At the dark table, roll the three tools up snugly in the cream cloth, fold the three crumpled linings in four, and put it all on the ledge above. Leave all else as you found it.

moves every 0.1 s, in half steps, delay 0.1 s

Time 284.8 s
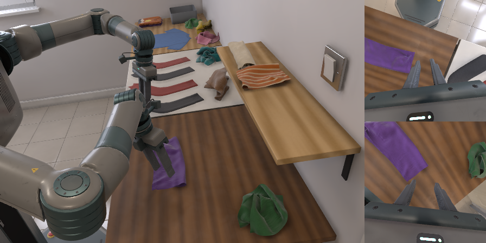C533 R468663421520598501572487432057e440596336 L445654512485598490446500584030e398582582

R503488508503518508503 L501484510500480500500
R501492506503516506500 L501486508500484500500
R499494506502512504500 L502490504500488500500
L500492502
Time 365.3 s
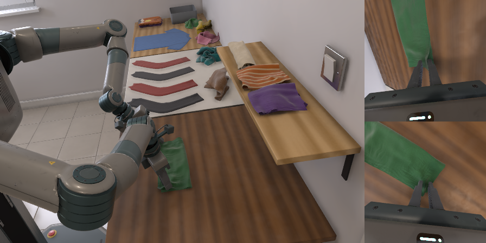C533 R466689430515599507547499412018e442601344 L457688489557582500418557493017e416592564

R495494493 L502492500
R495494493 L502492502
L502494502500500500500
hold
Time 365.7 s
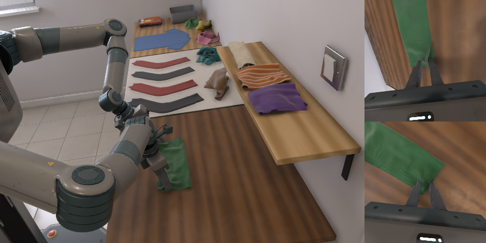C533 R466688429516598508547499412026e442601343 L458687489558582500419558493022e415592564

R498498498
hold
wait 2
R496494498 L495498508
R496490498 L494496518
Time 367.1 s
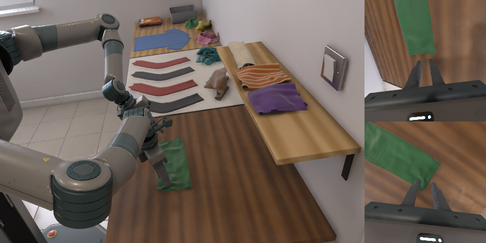C533 R466681429515599507545500411039e443595342 L457684500553585499416553493025e406586575

R507458513497514508500 L504446524496496522500
R507466511497512506503 L500448522494492522500
R505474510497510506500 L496452520492490519500e487446511
R505480512500508504500 L496452520490488519503
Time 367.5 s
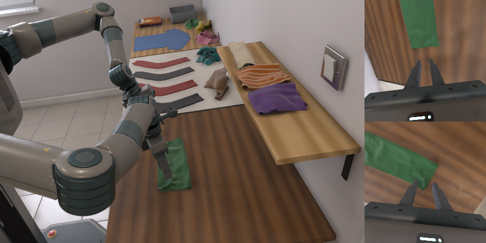C533 R467673431510599504536500407045e444591345 L458675506541591498409541490025e403576578

R505482512500508504500 L496454520490486517500
R505484514500506502505 L496456518490486517500
R505484514500506502500 L496456518490486517500
R505486514500506502500 L496458518490486517500
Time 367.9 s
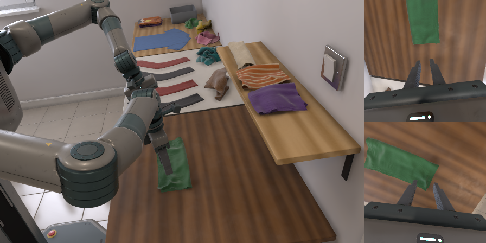C533 R468670433508600503532501405050e446590348 L457668509532595496406530482028e400568580

R505486514498506502500 L495458516488486517500
R503488514498506502505 L495460516490486517500
R503488516500506504500 L495460514490486517500
R503490516500506504503 L495462514490484517500
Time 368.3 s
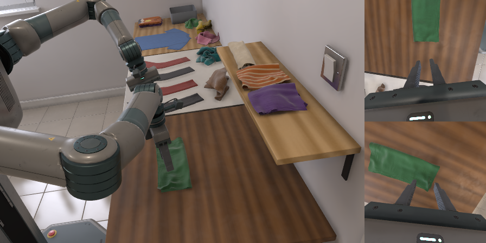C533 R469668436507600502529500404055e447589352 L457661512523597492406520473028e397564583

R502492518500506504500 L493462511490484517500e490480505
R503494516500506502500 L493464509490486517500
R503494516500506502500 L493468505491488515500
R501496514500506502500 L494472503493490513500
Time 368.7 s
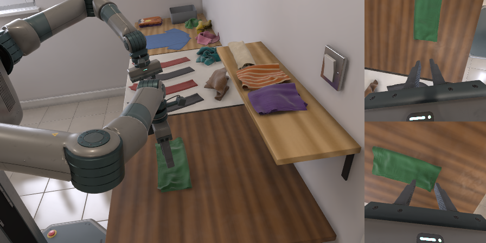C533 R470667439505600502525500403058e448589355 L456656514514598488407509464028e395561584

R501496510 L494478501495492510500
R499498506500502500503 L496482502495494508500
R500498502500502500500 L498488500498496504500
hold
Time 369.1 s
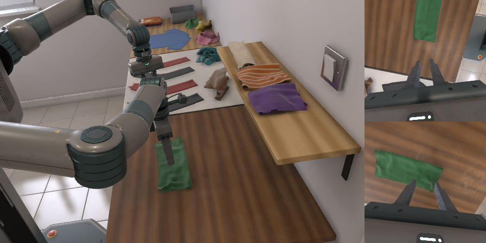C533 R471666441504600501523500403058e448589358 L456652515508598485409501459028e394560584

hold
hold
hold
hold
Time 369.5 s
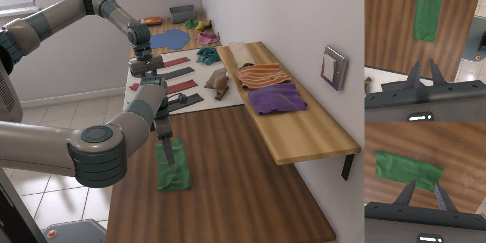C533 R471666441504600501522500403061e448589358 L456651515507598484409500458028e394560584

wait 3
L496498496
hold
hold
L498498498
hold
hold
R497500506
R499504516500502500500
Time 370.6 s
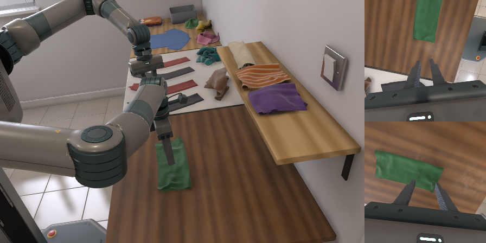C533 R471666441504600501522500403061e448589358 L455651515508598484409500458028e394560584

R499508528500504502500
R498514540500506502500
R500520548500506502500
R499528554500508502500
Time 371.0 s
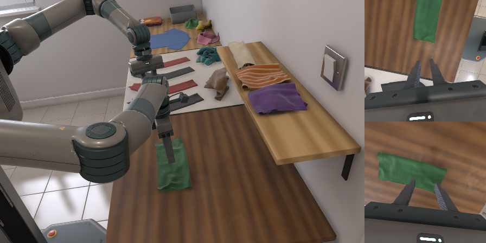C533 R471668446503600501520500402061e449590362 L455651515508598484409500458028e394560584

R499534554500510504500
R499540552500510504500
R498544544500510502500
R499546538500508502500
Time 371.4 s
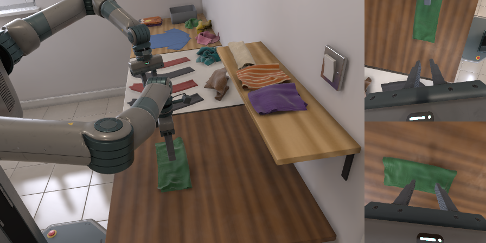C533 R471674455500600500515500401061e449594372 L455651515508598484409500458028e394560584

R499552530
R498556526
R499556516
R497550508
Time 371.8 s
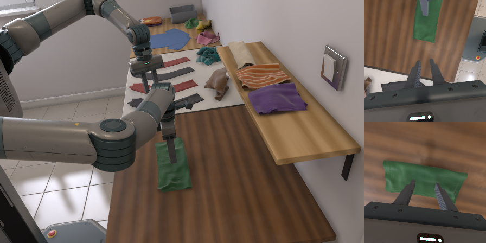C533 R471682460499600500512500401061e448599379 L455651515508598484409500458028e394560584

R500540502
R500528500
R498516500
hold
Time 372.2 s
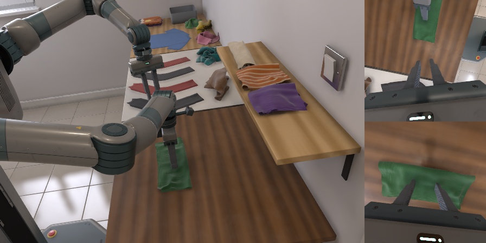C533 R471690461500600500512500401061e447604381 L455651515508598484409500458028e394560584

R498500498
R498498498500500500497
R498498498500500500509
hold
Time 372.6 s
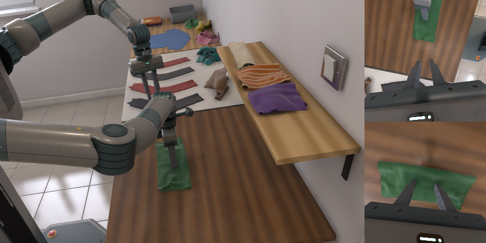C533 R471690461500600500512500401058e447604381 L455651515508598484409500458028e394560584

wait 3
R498498498
R498502498
R498504498
R498506498
R498506498
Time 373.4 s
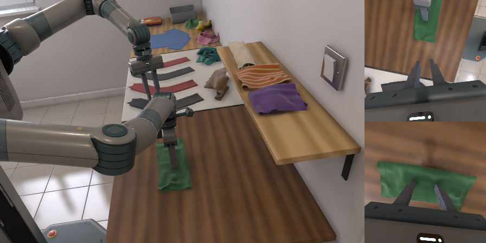C533 R471691461500600500512500401060e447604382 L455651515508598484409500458028e394560584

R498508498
R498506498500500500493
hold
hold
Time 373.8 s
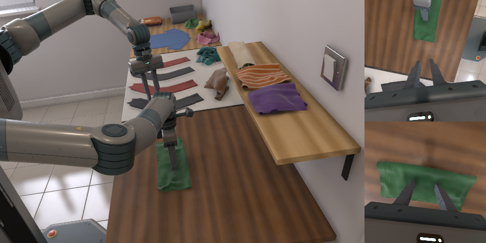C533 R471691461500600500512500401053e447605382 L455651515508598484409500458028e394560584

R498504498
R498504498502500500494
hold
hold
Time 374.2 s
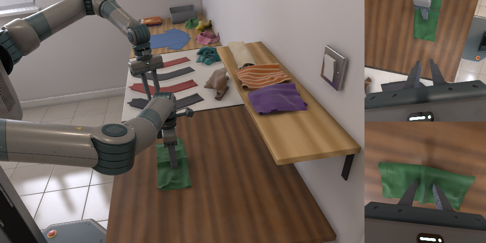C533 R471691461500600500512500401047e447605382 L455651515508598484409500458028e394560584

hold
R498504498500500500494
hold
hold
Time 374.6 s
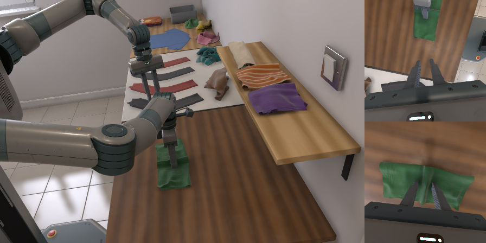C533 R471691461500600500512500401041e447605382 L455651515508598484409500458028e394560584

hold
R498504498500500500494
hold
R498506498
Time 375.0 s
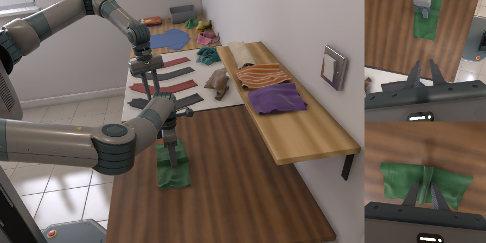C533 R471691461500600500512500401035e447605382 L455651515508598484409500458028e394560584

hold
R498504498502500500493
hold
hold
hold
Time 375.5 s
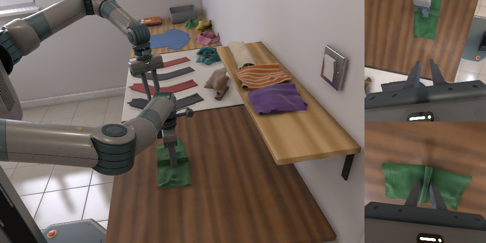C533 R471691461500600500512500401028e447605382 L455651515508598484409500458028e394560584

R498506498500502500495
hold
R496504498
hold
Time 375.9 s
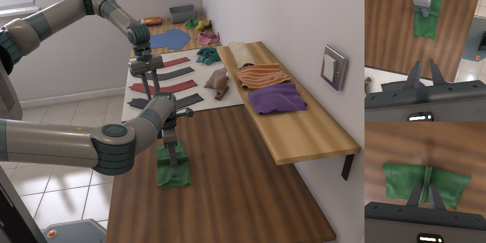C533 R471691461500600500512500401024e447605382 L455651515508598484409500458028e394560584

R498504498500500500493
hold
hold
hold
R498504498500500500494
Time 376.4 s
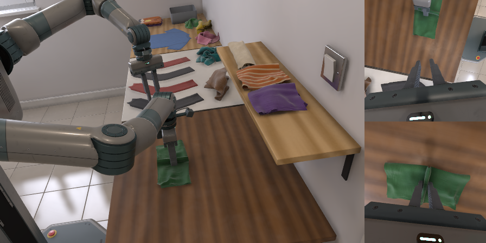C533 R471691461500600500511500401017e447605382 L455651515508598484409500458028e394560584

hold
hold
hold
R498506498500500500496
hold
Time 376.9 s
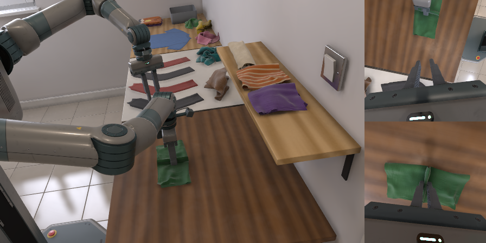C533 R471691461500600500511500401012e447605382 L455651515508598484409500458028e394560584

R498504496
hold
R498504496500500500495
R498506498500500500495
hold
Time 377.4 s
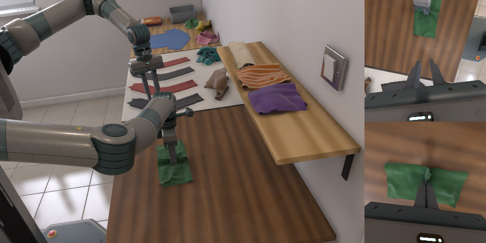C533 R471691461500600500511500401002e447605382 L455651515508598484409500458028e394560584

R496504498
hold
hold
R498506496
hold
hold
R496504496
hold
R498506498
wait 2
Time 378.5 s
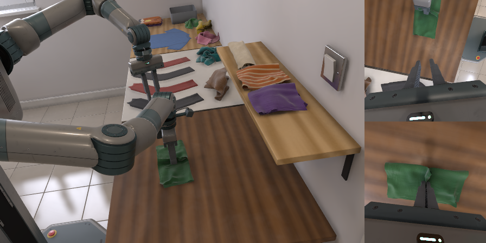C533 R471691461500600500511500401002e447605382 L455651515508598484409500458028e394560584

hold
R496504498
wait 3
R498506496
hold
R498504496
hold
hold
R496506498
hold
hold
R498504498
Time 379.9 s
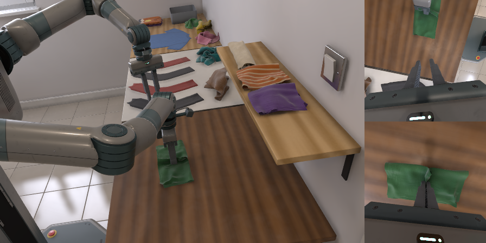C533 R471691461500600500511500401002e447605382 L455651515508598484409500458028e394560584

hold
hold
hold
hold
hold
hold
hold
R496506496
hold
hold
R498504498
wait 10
R496506496
hold
hold
R498504498
hold
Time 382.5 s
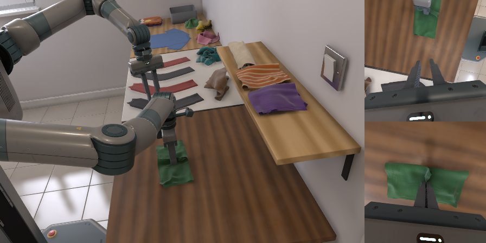C533 R471691461500600500511500401002e447605382 L455651515508598484409500458028e394560584

hold
R498492498
R498484496
R498466496502498500500
R498450498
R496432498
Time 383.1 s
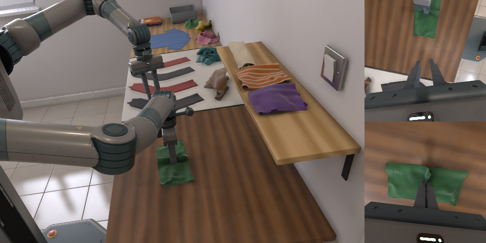C533 R471689461500600500512500401002e447603381 L456651515507598484409500458028e394560584

R496420498
R498412498
R500408496
R500406496500496502500
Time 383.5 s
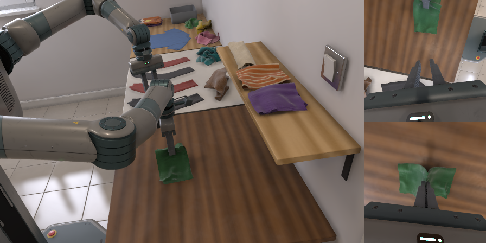C533 R471677461500600501512501401002e449597379 L455651515508598484409500458028e394560584

R501404492500492500500
R501404490500490500500
R501408488500490500500
R503416484498486500500
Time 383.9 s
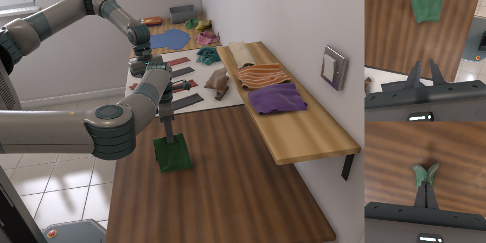C533 R472664461500600501515501401002e450588378 L456651515507598484409500458028e394560584

R506424482498480498500
R508434475498474496500
R511440471499470494500
R511446463499470494500
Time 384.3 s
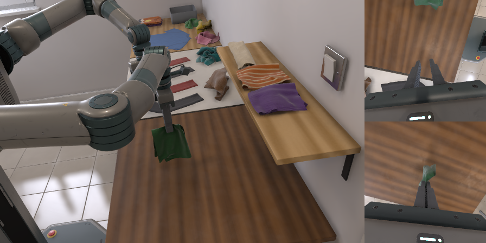C533 R473649458501600500525500403002e451580375 L455651515507598484409500458028e394560584

R514448457497468492500
R514452451497468492500
R517454447497468492500
R519456441499468494500
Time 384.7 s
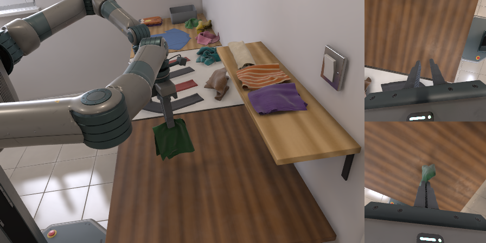C533 R475641452505600499542497409002e451575370 L455651515507598484409500458028e394560584

R519458440499468494500
R522460438499468494500
R522460436497468492500
R522460436497468492500
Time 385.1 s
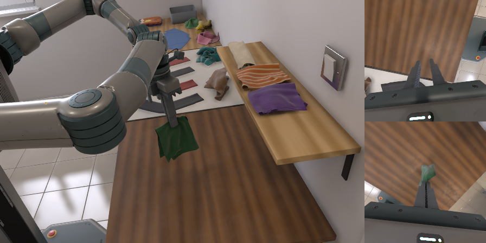C533 R479634443509600500558494418002e449571361 L455651515508598484409500458028e394560584

R524460436497468492500
R524460438499468494500
R523460440499468494500
R523458442497468492500
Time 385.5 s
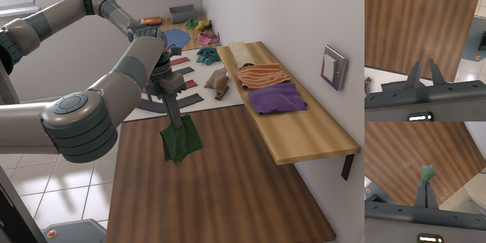C533 R483628432514599500571490430002e447567351 L455651515508598484409500458028e394560584

R523456444495468490500
R523456446493470487500
R521456450491472485500
R523454450491472485500
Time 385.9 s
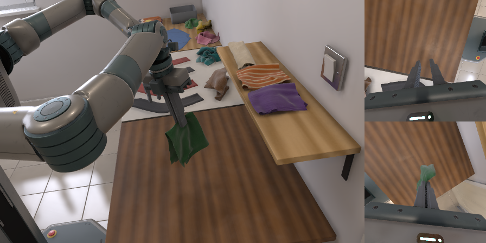C533 R487621423519598501582485445002e444564343 L455651515508598484409500458028e394560584

R525454450491472483500
R525454450491472483500
R527454450491472483500
R527454450491474483500
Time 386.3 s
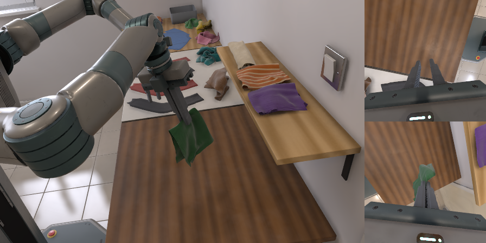C533 R491614415527596500588475459002e441560337 L455651515508598484409500458028e394560584

R526456452491474483500e479478464
R528454452489474483500
R528454452489472483500
R528454452489472483500
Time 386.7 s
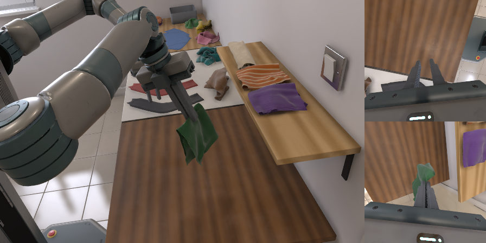C533 R496607408536593500590465474002e438556330 L456651515507598484409500458028e394560584

R530454453491472483500
R531454451491472483500
R530456453491474483500
R528460458491476485500
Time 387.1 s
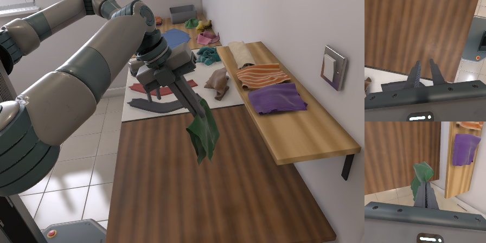C533 R501600400544590502589456491002e434554324 L455651515508598484409500458028e394560584

R523464464493480487500
R519472472495484490500
R514478479497488492500
R507486487497492494500
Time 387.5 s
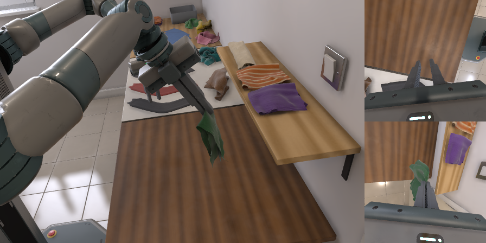C533 R506594394551586504586449504002e430554319 L455651515508598484409500458028e394560584

hold
hold
hold
hold
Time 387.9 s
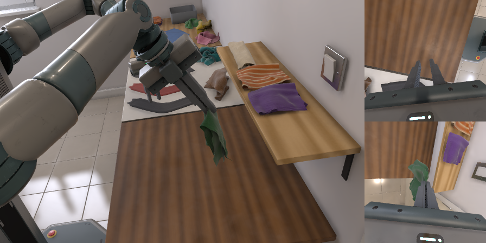C533 R507592392553585505584447508002e429554317 L455651515508598484409500458028e394560584

hold
hold
hold
hold
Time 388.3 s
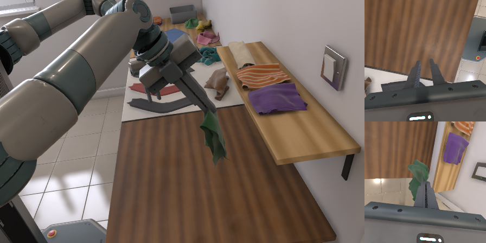C533 R507592392553585505584447508002e429554317 L455651515507598484409500458028e394560584

hold
hold
hold
hold
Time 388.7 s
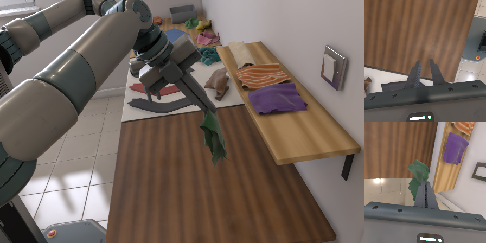C533 R507592392553585505584447508002e429554317 L456651515508598484409500458028e394560584

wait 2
R502490498
R510482499500500496500
R520470500501500494500
R528462501501500490500
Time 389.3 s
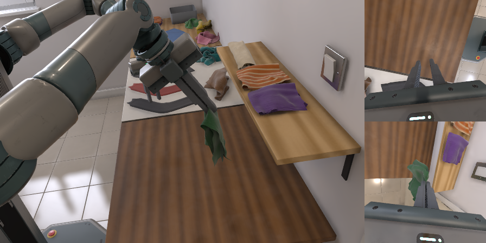C533 R507592392553585505584447508002e429553317 L456651515508598484409500458028e394560584

R538452501501500488500
R546446502501500486500
R552444501501500484500
R554446501501500484500
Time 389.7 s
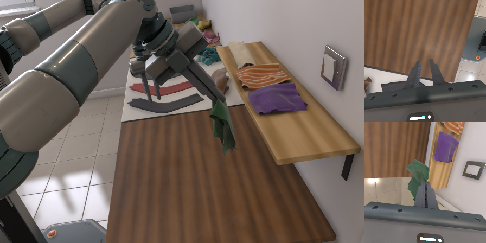C533 R513585393558581505581442507002e430551319 L455651515508598484409500458028e394560584

R556454501501500484500
R558460503502500482500
R560470503502500482500
R560478503502500482500
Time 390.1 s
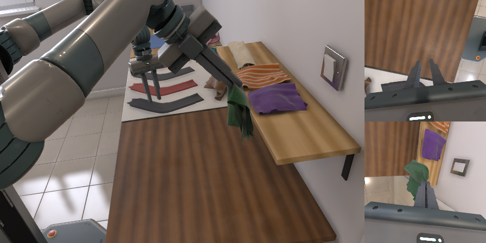C533 R523577393564576506576435507002e432550323 L455651515508598484409500458028e394560584

R562486504501500484500
R564492504501500484500e518510526
R566498506501500484500e518512526
R568500504501500484500e520514528
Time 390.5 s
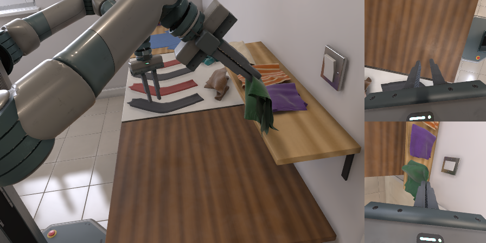C533 R534575394571570506570429506002e434551326 L456651515508598484409500458028e394560584

R568504504501500484500e521516530
R570506504501500484500
R572508504501500484500
R572506506501500484500
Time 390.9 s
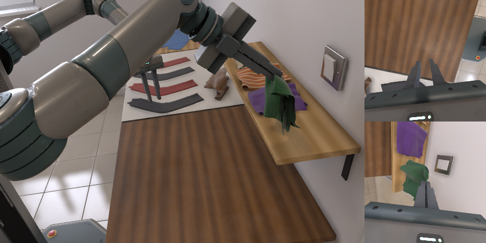C533 R545576395576564507564423506002e437553330 L455651515508598484409500458028e394560584

R572508506501500484500
R570508504501500484500
R570510504501500484500
R566512504501502484500
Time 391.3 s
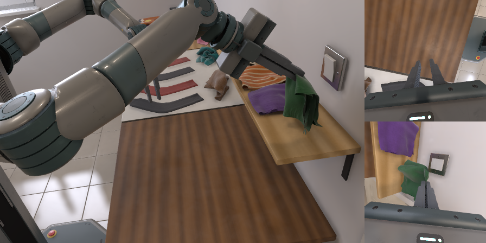C533 R556577396581559507558419505002e440556335 L456651515508598484409500458028e394560584

R560514505501502484500
R550514504501500486500
R538512503501500488500
R528508501501500490500
